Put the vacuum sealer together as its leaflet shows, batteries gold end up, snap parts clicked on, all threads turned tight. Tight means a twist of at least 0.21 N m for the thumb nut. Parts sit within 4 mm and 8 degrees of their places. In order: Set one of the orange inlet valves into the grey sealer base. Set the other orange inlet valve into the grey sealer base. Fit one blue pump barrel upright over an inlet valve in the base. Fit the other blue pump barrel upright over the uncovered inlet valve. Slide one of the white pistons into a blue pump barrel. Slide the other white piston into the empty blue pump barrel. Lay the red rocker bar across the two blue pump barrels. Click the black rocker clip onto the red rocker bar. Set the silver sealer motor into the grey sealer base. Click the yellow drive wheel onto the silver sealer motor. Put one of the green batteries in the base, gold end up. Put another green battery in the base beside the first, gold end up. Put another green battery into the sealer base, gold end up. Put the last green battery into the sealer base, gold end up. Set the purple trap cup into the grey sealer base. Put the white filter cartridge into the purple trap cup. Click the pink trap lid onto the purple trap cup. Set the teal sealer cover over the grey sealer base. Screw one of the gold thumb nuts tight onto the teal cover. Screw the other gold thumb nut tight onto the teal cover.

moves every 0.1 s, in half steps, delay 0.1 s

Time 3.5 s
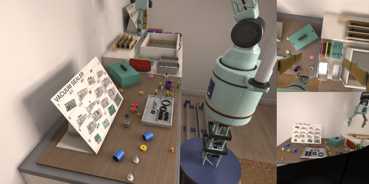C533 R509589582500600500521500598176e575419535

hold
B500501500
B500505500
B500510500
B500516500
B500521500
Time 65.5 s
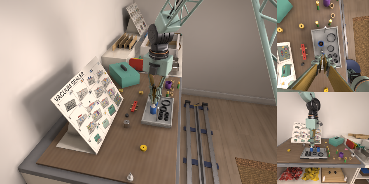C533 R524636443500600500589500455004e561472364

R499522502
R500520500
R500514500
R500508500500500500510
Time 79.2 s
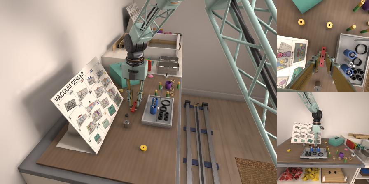C533 R498650456500600500598500480026e543489378

R500512500
R500508500
hold
R500500500500500500487
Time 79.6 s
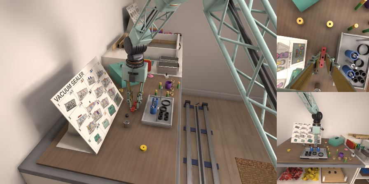C533 R498653456500600500598500480026e542490379

hold
hold
hold
hold
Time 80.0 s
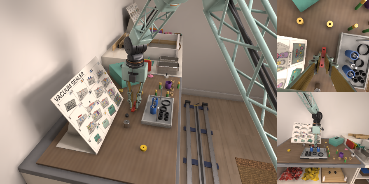C533 R498653456500600500598500480017e542490379

R500500500500500500495
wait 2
R500486500
R502470499
R511452497
R528442496
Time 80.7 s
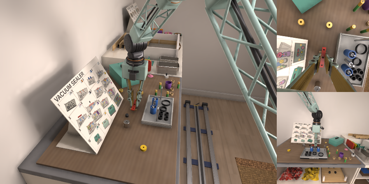C533 R499648455500600500598500480017e544487377

R560432489
R587428482
R598434479
R591444481
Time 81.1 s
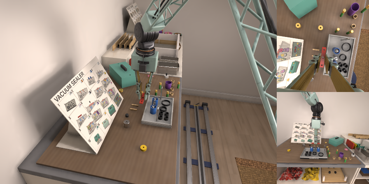C533 R515633452498600501598502480017e556476368

R569470485
R547492491
R522516496
R508524500
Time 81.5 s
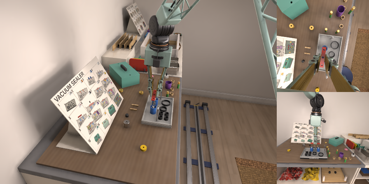C533 R525630450499600500598501480017e563472365

R499524502
R498516499
R500510500
R500506500
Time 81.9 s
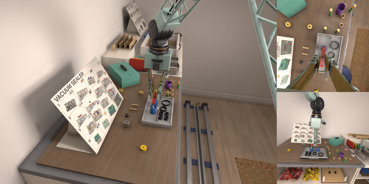C533 R525634450500600500598500480017e561474367

hold
R500500500
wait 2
R500504500
R500506500
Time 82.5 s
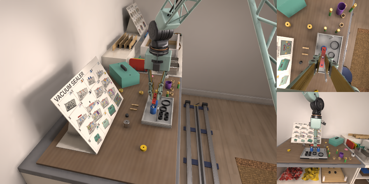C533 R525634450500600500598500480017e561474368

R500508500
R500506500
R500508500
R500508500
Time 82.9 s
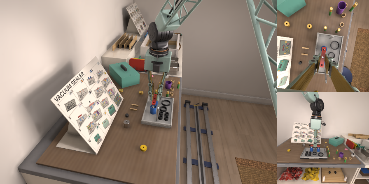C533 R525636450500600500598500480017e561474368

R500506500
hold
hold
R500510500
R500520500
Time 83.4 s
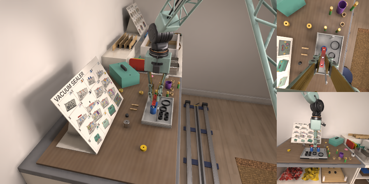C533 R525637450500600500598500480017e561475369

R500520500
hold
R500502500
hold
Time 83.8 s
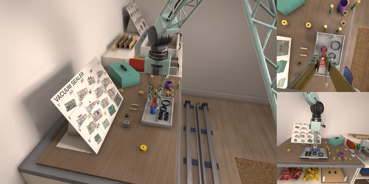C533 R525640450500600500598500480017e560476370

hold
R500502500500500500510
hold
hold
hold
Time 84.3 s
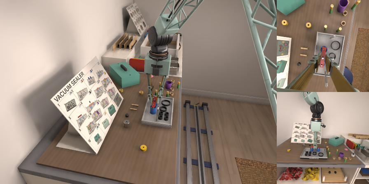C533 R525640450500600500598500480028e560476370

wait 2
R500488500
R498474499
R497460497
R489456495500500500506
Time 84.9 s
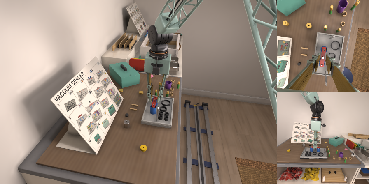C533 R525637450500600500598500480028e561474368

R466462490
R437476479
R409490471
R394496464
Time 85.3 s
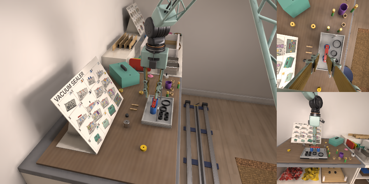C533 R516630447500600500598500480034e556473363

R388506462
R394514464
R417532471
R443550481
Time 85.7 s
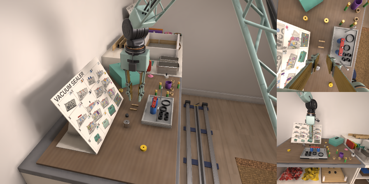C533 R494631439501600500598499480034e544476361

R473570492
R490576497
R500560500
R502538501
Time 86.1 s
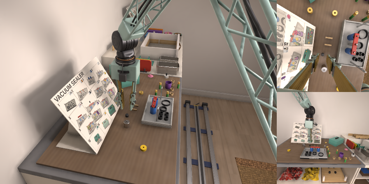C533 R488645438501600500598499480034e538482367

R502518499
R500510500
R500504500
R500502500
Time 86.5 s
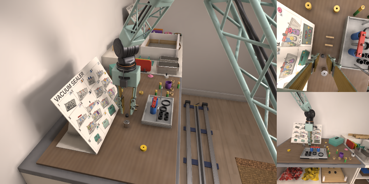C533 R489649437500600500598500480034e538483368

hold
hold
hold
R499510504
R498520506
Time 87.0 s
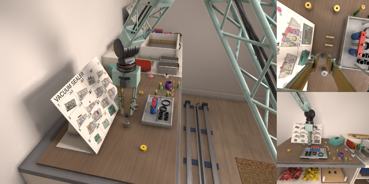C533 R489650437500600500598500480034e537484368

R498526506
R499522502
R500516500
R500510500
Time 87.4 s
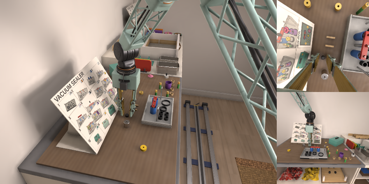C533 R488654438500600500598500480034e536486371

hold
hold
R500500500500500500466
hold
hold
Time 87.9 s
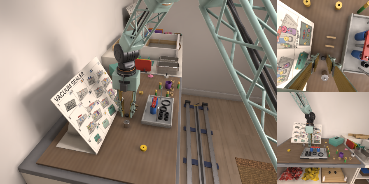C533 R488655438500600500598500480034e536486371

hold
hold
hold
hold
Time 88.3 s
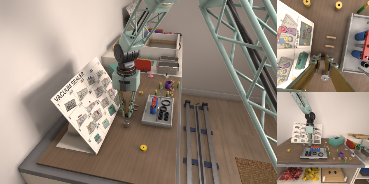C533 R488655438500600500598500480016e536486371

hold
R500488500
R502472501
R511454503
R525446507
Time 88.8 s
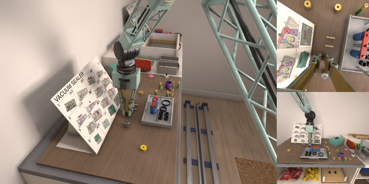C533 R489650439500600500598500480016e538484369

R555440519
R584440527
R601440532
R605442532
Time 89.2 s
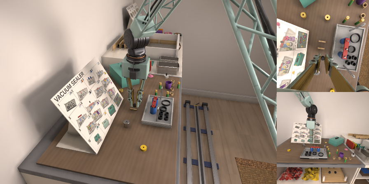C533 R504637444498600500598502480016e550476366

R602448530
R591458529
R567478520
R542498513
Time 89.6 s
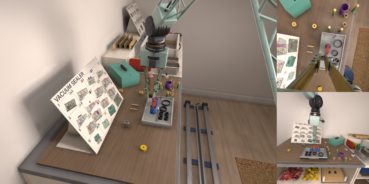C533 R522629449498600500598502480016e560472364

R519518506
R508526502
R500524500
R498516499
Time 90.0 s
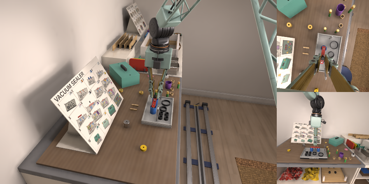C533 R526633450500600500598500480016e562473367

R498510499
R500506500
hold
hold
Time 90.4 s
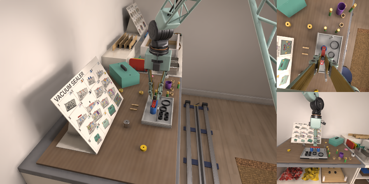C533 R525634450500600500598500480016e561473367

hold
R501502504
R500504506
R501504504
R499504502
